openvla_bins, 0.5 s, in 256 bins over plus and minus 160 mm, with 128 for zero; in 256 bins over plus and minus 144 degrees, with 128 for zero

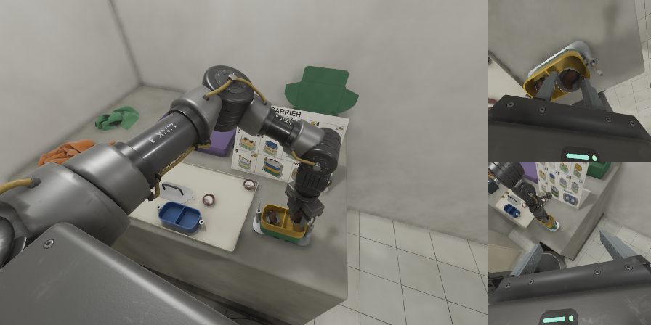R 447 98 296, -30 2 95, 90 -31 30, 110. L 169 171 662, 0 69 73, 46 64 -61, 47. Base. Camera 709, 0 -69 -73

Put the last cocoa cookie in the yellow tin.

128 128 128 128 128 128 255 128 138 138 128 128 128 105 128 128 128
